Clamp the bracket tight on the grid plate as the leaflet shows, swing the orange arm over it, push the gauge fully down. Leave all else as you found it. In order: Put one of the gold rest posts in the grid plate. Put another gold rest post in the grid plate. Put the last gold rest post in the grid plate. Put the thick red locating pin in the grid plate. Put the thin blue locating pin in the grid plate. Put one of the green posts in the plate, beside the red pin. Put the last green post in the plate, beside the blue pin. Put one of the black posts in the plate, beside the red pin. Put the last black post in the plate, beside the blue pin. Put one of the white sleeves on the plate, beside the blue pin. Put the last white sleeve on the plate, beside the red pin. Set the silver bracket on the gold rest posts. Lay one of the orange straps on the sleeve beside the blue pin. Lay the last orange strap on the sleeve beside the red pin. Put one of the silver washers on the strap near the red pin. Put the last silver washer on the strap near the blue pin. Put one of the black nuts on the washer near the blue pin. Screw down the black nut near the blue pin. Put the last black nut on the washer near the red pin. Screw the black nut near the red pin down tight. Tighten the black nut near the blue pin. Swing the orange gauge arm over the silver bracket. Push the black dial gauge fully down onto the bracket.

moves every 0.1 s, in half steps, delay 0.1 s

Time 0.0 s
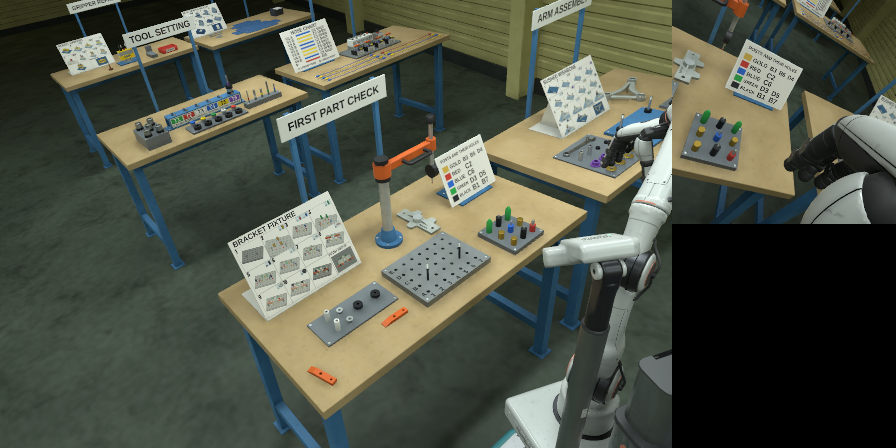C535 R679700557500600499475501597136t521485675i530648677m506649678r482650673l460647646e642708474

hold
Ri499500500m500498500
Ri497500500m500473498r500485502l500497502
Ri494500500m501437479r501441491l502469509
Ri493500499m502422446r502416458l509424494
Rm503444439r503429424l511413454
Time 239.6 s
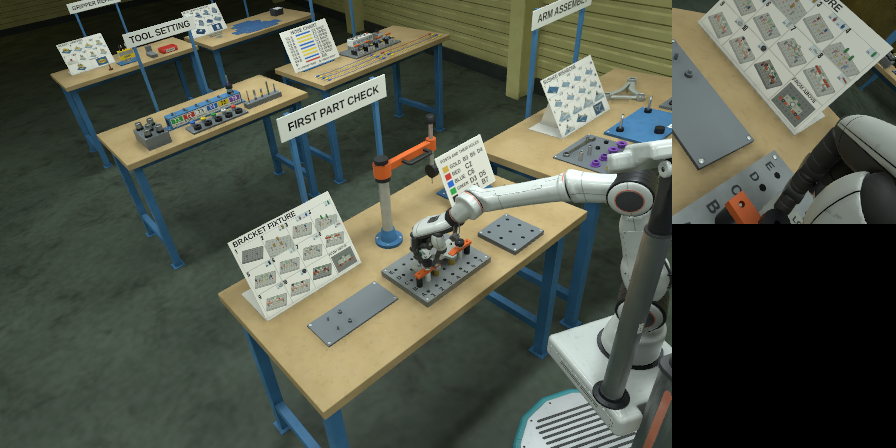C535 R538774573497600502413496550014t521541677i522589678m510564589r485561579l469559572e655678507

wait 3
Rt501514496i502486496
Rt501505499i501495499
Rt500499500i500501500
Rt500499500
Rt500499500i500502500
Rt500498500i500502500
Rt500495500i500506500m500499502r500499501l500499501
Rt500489500i500511500m500497505r500500505l501498505
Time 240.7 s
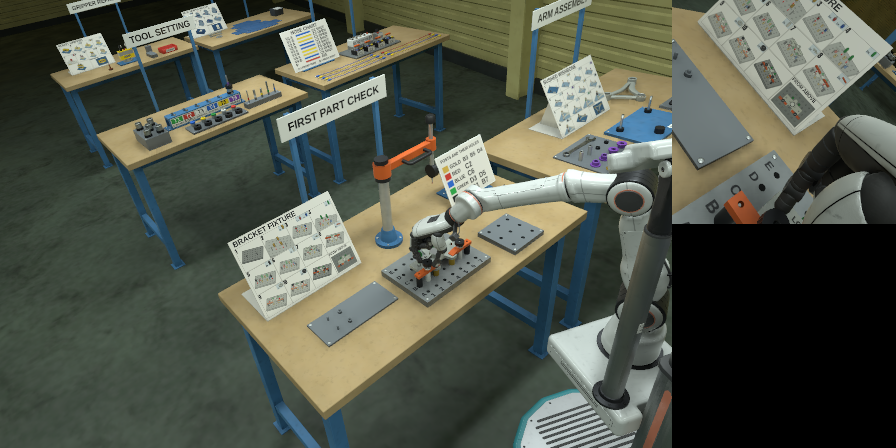C535 R538774573497600502413496550019t521538677i522592678m510564589r485561579l469559572e655678507

Rt500492500m500499505r500498505l500498504
Rt500496500m499498510r500498509l501498508
Rm499500509r500499506l500499505
Rm499500509r500500505l501500504
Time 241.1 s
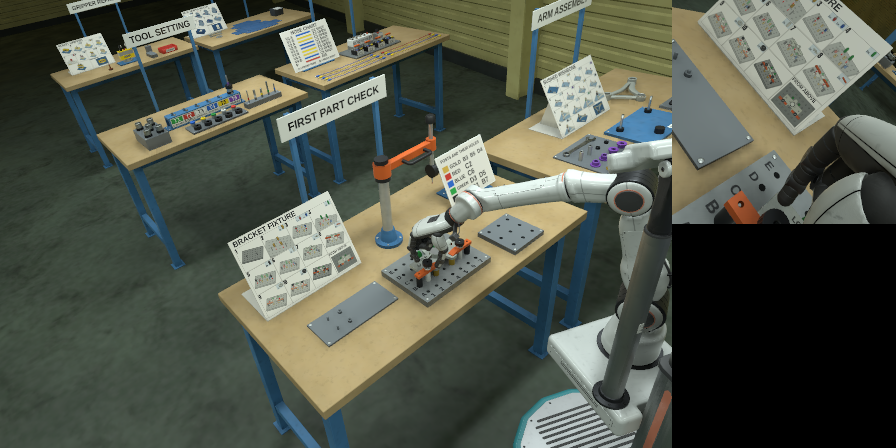C535 R538774573497600502413496550031t521529677i522603678m509561600r486558589l469556580e655678507

Rm500500503r500500503l501500502
Ri499500500m500501503r500500503l501500502
Rl500500502
R505498498498500499500r500499502l500500502
R507498495497498496500
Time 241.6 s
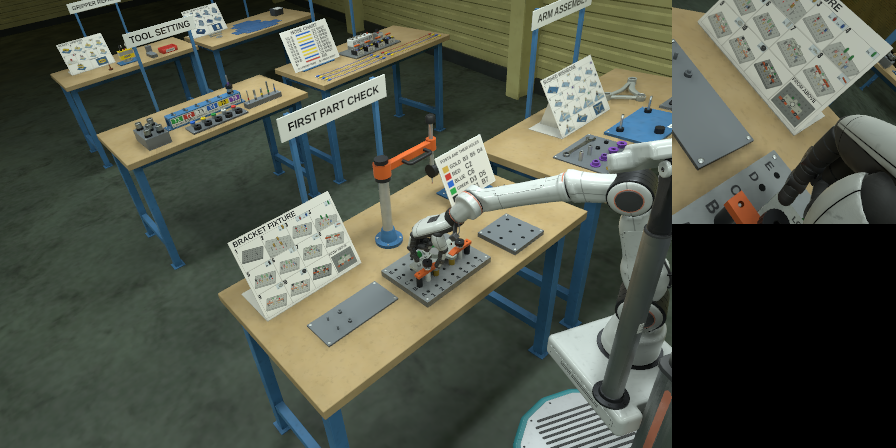C535 R538774573497600502413496550032t521529677i521603678m509562604r486558592l469556583e655678507

R507498495r500499501l501499501
R507498495497500496500
R507498495
hold
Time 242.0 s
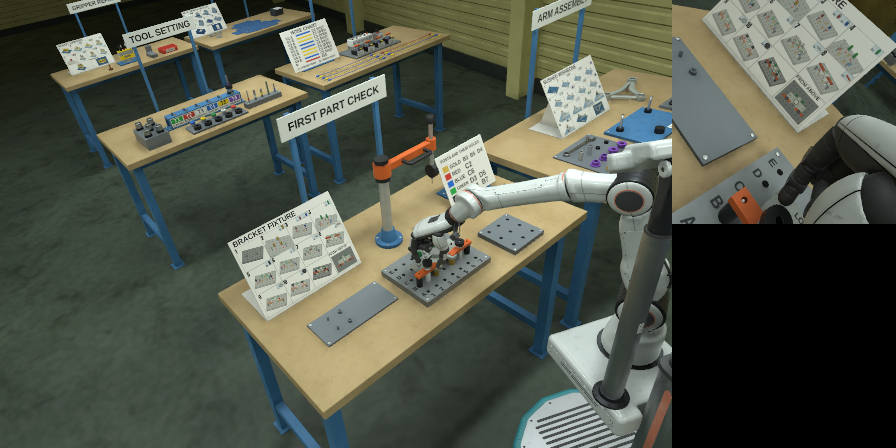C535 R540774572499600500413499549032t521529677i521603678m509562605r486557594l470556584e655678507

R503498499
hold
R504498500
R520498501
R538498503
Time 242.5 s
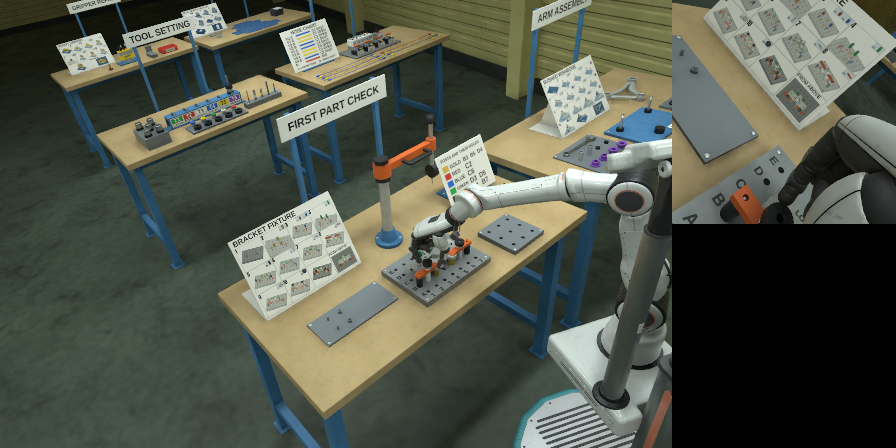C535 R540774572500600500413500549032t521529677i521603678m509562605r486557594l470555584e655678507

R539498506
R535500506501500498500
R530500499i501493499
R527500491i501492499
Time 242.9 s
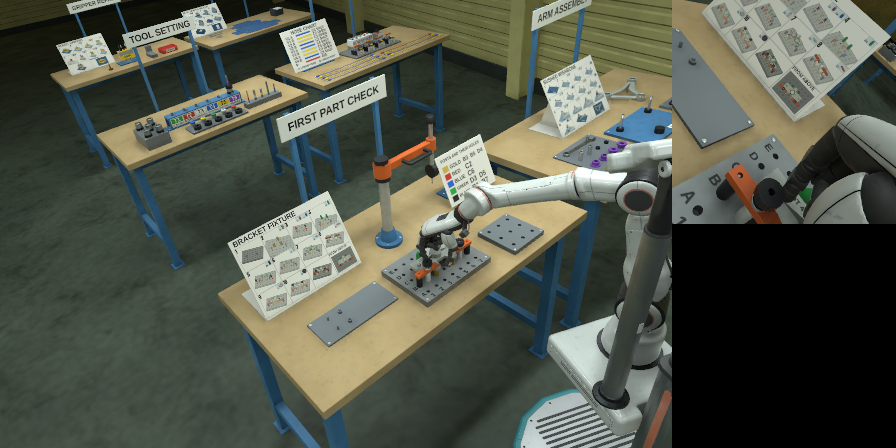C535 R548774573500600500413500550034t521529677i520608679m509562605r486557594l470555584e660677505

R521498484i501493499
R518500477i501492499
R510500474i502493499
R504500469
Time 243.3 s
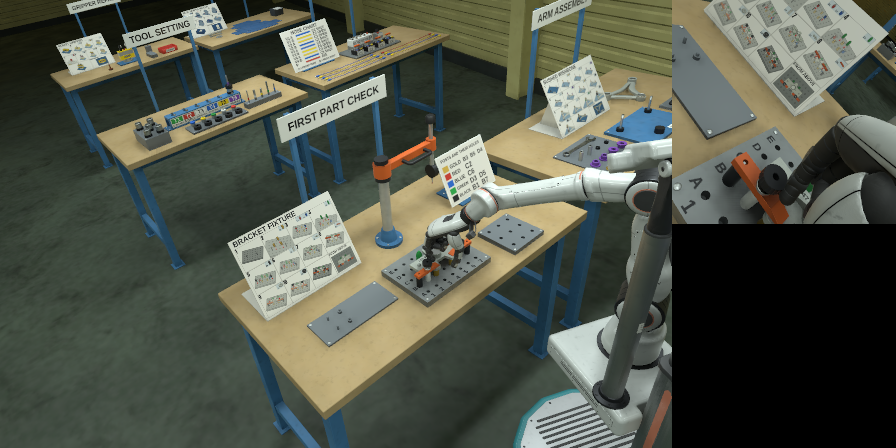C535 R552774570500600501414500550031t521529677i521601677m509562605r486557594l470555584e665676502

R494500466i502497500
R486500469
R480502477i500504501
R477502482i500506502
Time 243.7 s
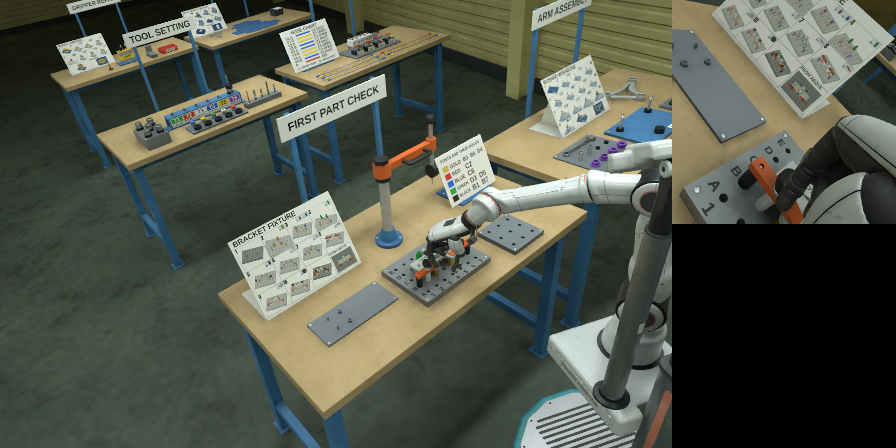C535 R550773564500600501413500550027t521529677i523595677m509562605r486557594l470555584e665676501

R476500490i499508502
R475500497i499510502
R474500507i498511501
R479500516i498512501
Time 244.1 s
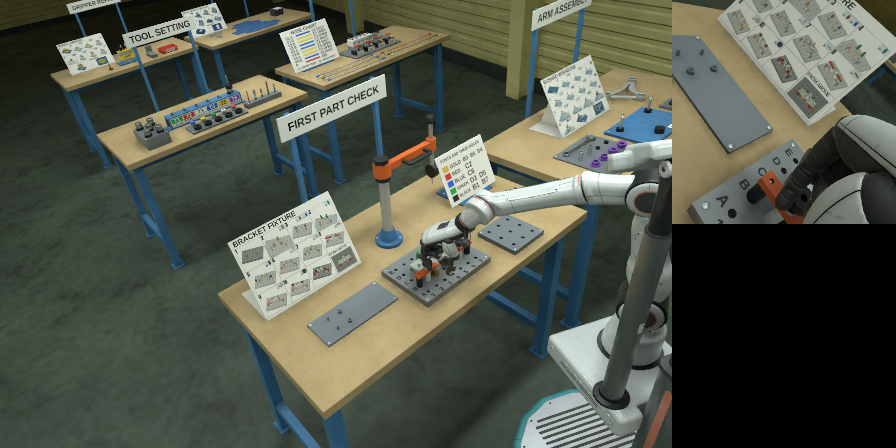C535 R544774563501600500413500549029t521529677i523598678m509562605r486557594l470555584e661677502

R486500524i498511501
R494500530i497509500
R502498532i497506500
R509498531i497500499
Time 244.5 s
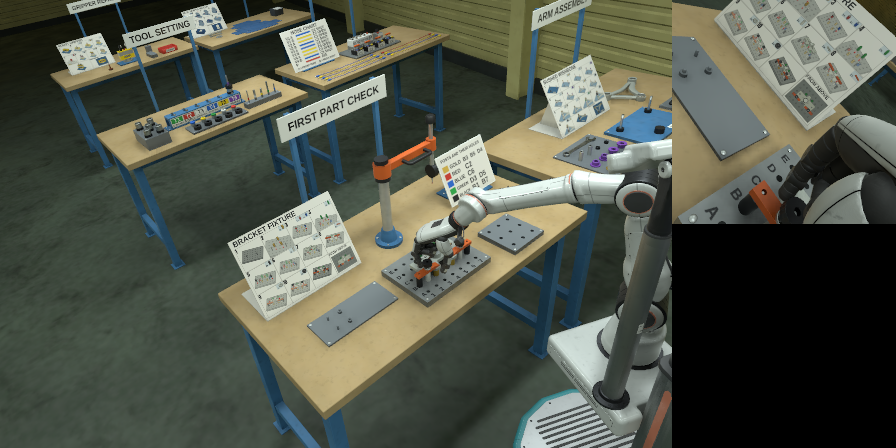C535 R542774567501600500413500549035t521530677i522611679m509562605r486557594l470555584e658678504

R516498528i498496500
R522498524i499493499
R523498516i500492500
R527498509i501491499
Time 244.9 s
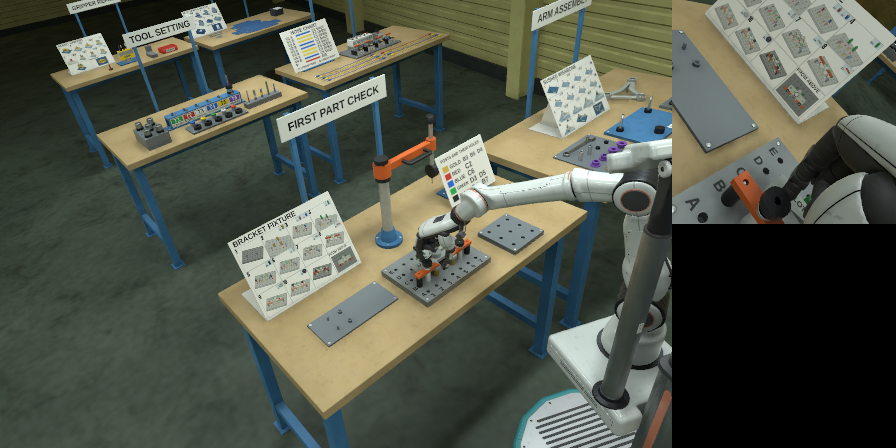C535 R546774573500600500413500549035t521529677i519609678m509562605r486557594l470555584e659678506

R527500500i501492499
R526500493i502491499
R522498486
R517498479i502492500
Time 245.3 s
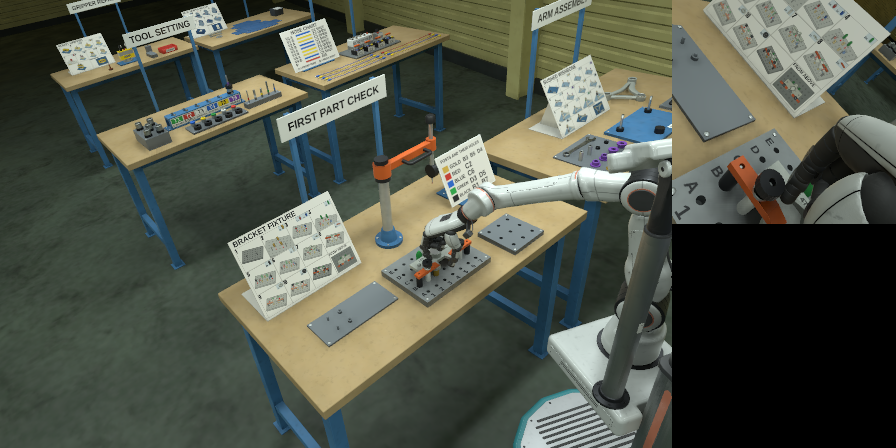C535 R551774572500600500413500550033t521529677i520605678m509562605r486557594l470555584e663677503

R510498471
R502500468
R493500468
R488500470i501501500
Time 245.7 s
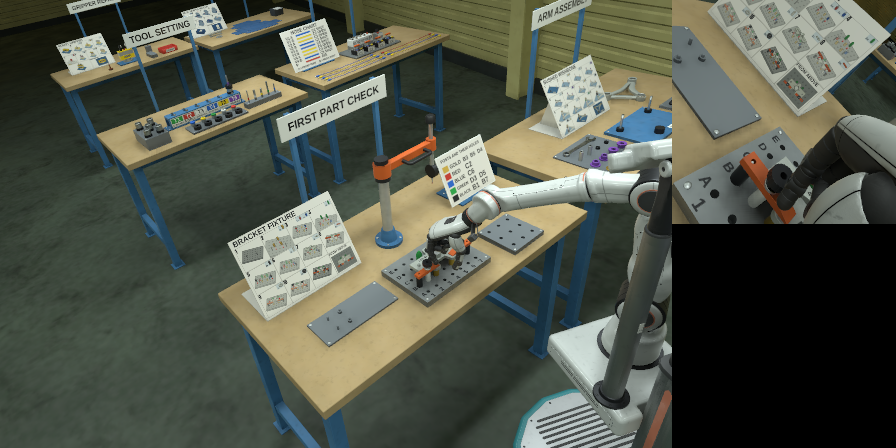C535 R552774567500600501414500550028t521529677i522596677m509562605r486557594l470555584e665676501

R483502476i501505501
R477502482i500507501
R473500491i499508501
R474500498i499510501
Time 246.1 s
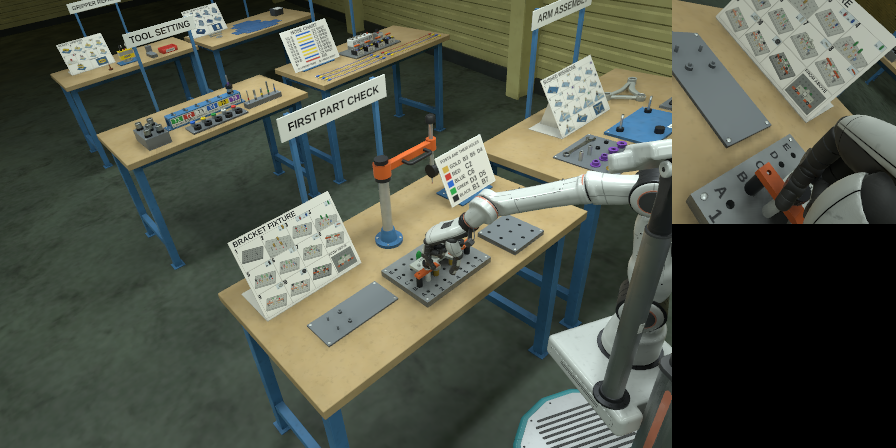C535 R548774563500600501413500550028t521529677i523595677m509562605r486557594l470555584e665676501

R477500507i498511501
R480500515i498512501
R486498524i498512501
R492498530
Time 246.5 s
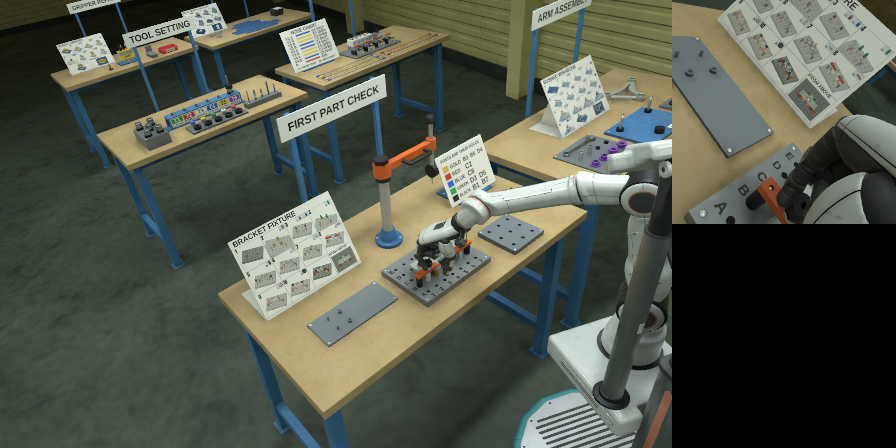C535 R543774564501600500413501549031t521530677i523601678m509562605r486557594l470555584e660677503

R501498534i497507501
R508500533i497501500
R516498528i498497500
R520498523i499494499
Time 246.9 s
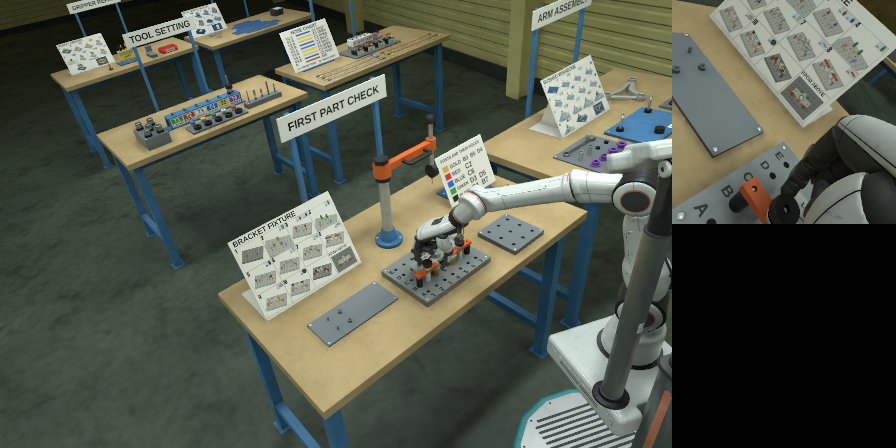C535 R543774570501600500413500549036t521529677i520612679m509562605r486557594l470555584e658678505

R523498516i500492499
R527498509i500491499
R527498500i501492499
R526500493i501492500
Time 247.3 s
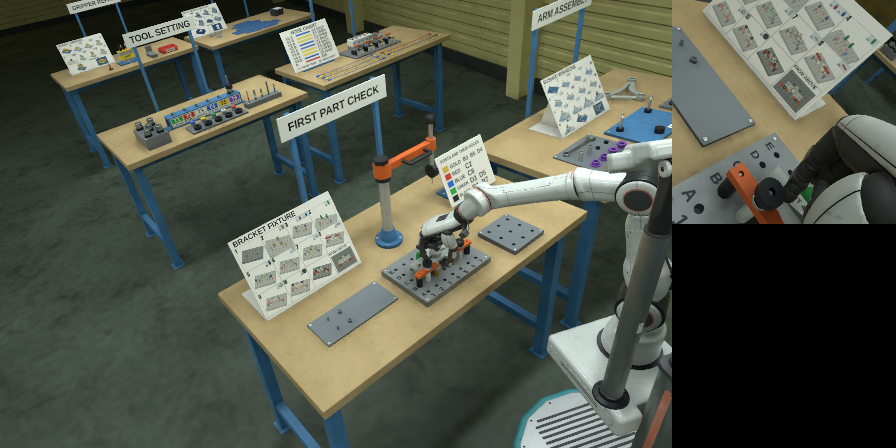C535 R548774573500600500413500549034t521529677i520607678m509562605r486557594l470555584e661677505

R520500485i501492500
R518498477i501492500
R510498474i502494499
R504500469
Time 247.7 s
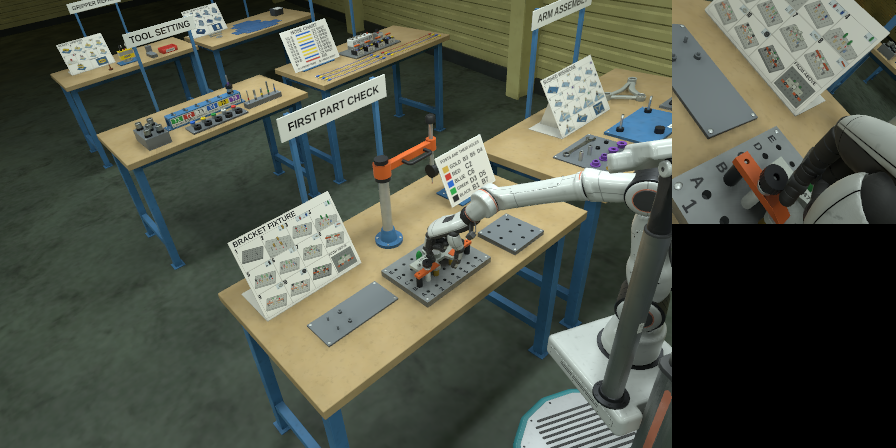C535 R552774570500600501413500550031t521529677i520602678m509562605r486557594l470555584e664677502

R493500468
R486500469i501502501
R480500477i500505501
R477500482i500507502
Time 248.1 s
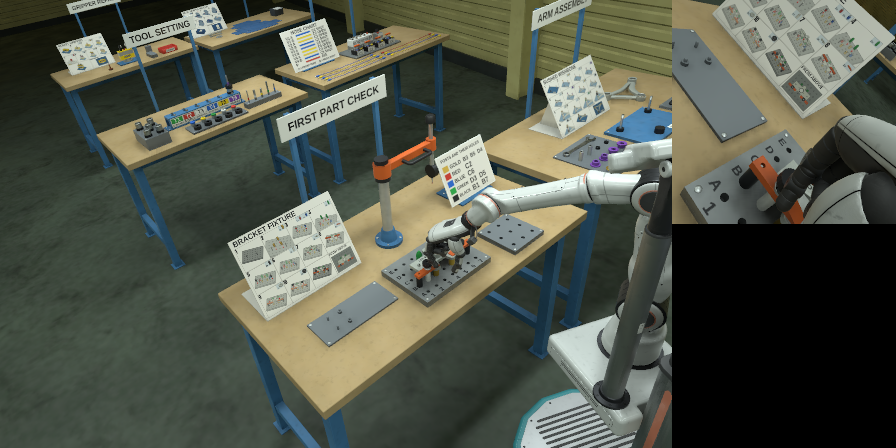C535 R550774564500600501413500550027t521529677i522595677m509562605r486557594l470555584e665676501

R474500490i499509501
R474502498i499510501
R476500508i499510501
R481500517i498512501
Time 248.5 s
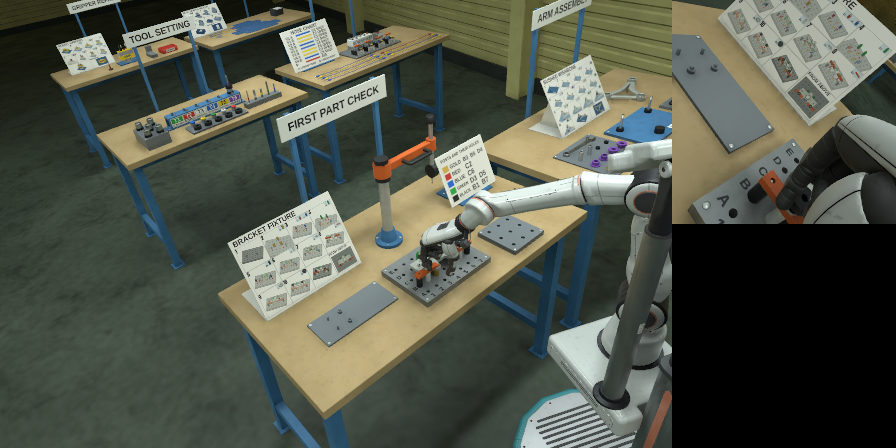C535 R545774562501600501413500549029t521529677i523597677m509562605r486557594l470555584e662677502

R486500524i498511501
R490500529i497509501
R491496538
R489494541
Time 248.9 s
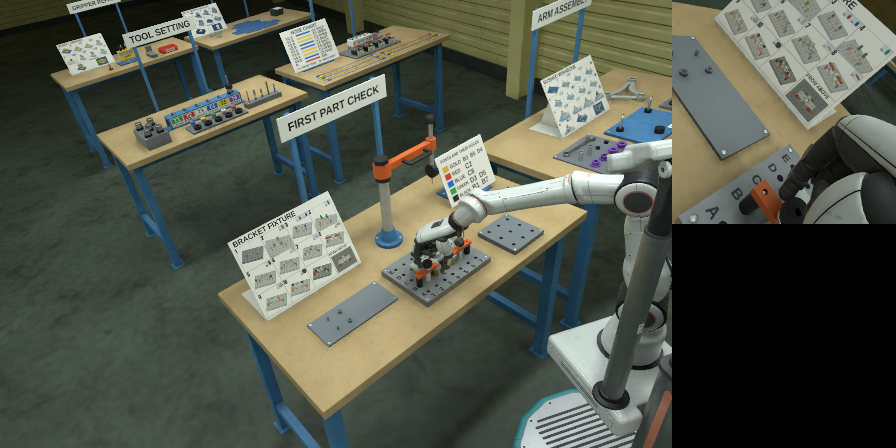C535 R542774567501600500413500549035t521530677i521610679m509562605r486557594l470555584e658678504

R491492527i499497500
R497496510i500494500
Ri501494499
Ri501495499
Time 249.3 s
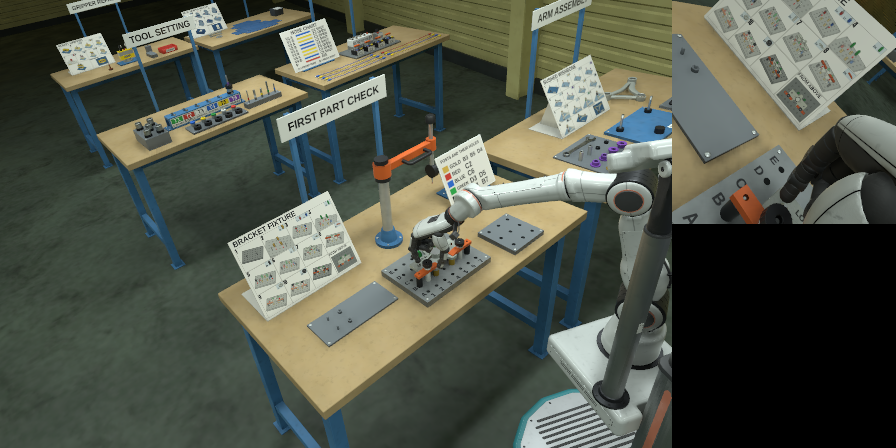C535 R540774572501600500413500549033t521529677i521606679m509562605r486557594l470555584e655679507

hold
hold
R521500502
R540502504499500502500
R541502507
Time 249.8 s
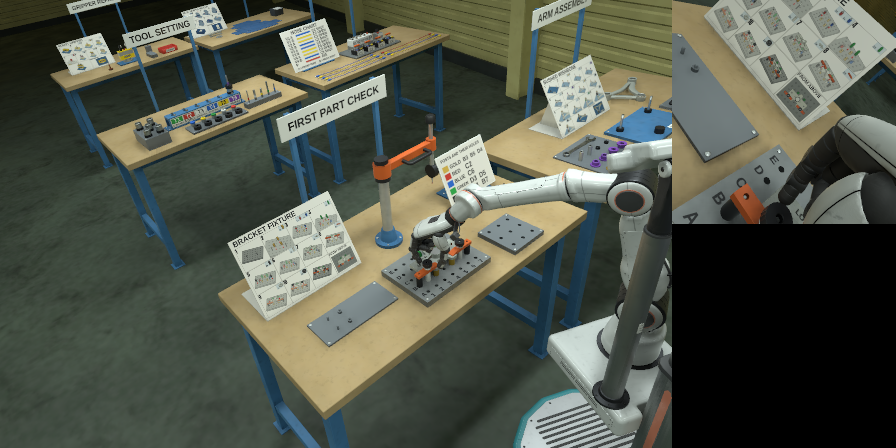C535 R543774572500600500413500549033t521529677i521605678m509562605r486557594l470555584e658678506

R533502505i500495500
R528500498i500493500
R527500491i501491500
R524500483i501490499
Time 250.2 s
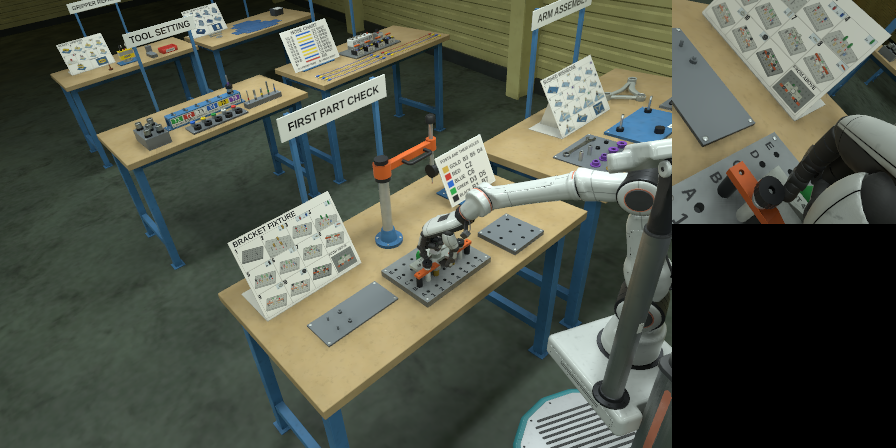C535 R548774573499600500413499550035t521529677i520609679m509562605r486557594l470555584e661677505

R518500477i502490499
R510498471
R502498468i502494499
R493500468
